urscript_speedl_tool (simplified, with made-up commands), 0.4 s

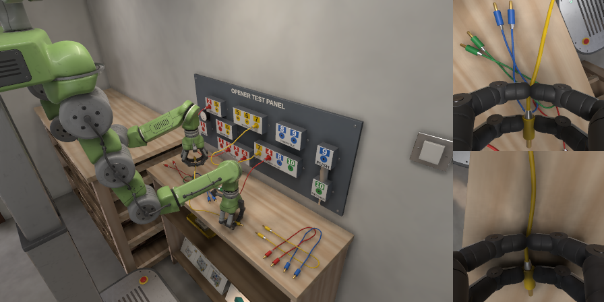R -21 808 790, 0 100 0, 54 0 84, 0, tips 18 -8 130, 18 6 130, -18 11 129, -18 -12 129. L -174 670 1018, 0 100 0, -98 0 -19, 0, tips 18 7 131, 18 -5 131, -18 -11 129, -18 12 129. Base. Camera 805, -3 51 86, 100 6 0

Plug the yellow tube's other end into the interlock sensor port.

right: speedl(in_tool([-0.006, 0.016, -0.086, 0.01, -0.06, -0.02]), a=5)
right: rq_move(255)
right: set_thumb([0.000, 0.000, 0.000])
right: set_index([0.000, 0.000, 0.000])
right: set_middle([0.000, 0.000, 0.000])
right: set_ring([0.000, 0.000, 0.000])
left: speedl(in_tool([-0.007, -0.015, -0.019, 0.01, -0.01, 0.12]), a=5)
left: rq_move(255)
left: set_thumb([0.000, 0.000, 0.000])
left: set_index([0.000, 0.000, 0.000])
left: set_middle([0.000, 0.000, 0.000])
left: set_ring([0.000, 0.000, 0.000])
set_base([0.000, 0.000, 0.000])
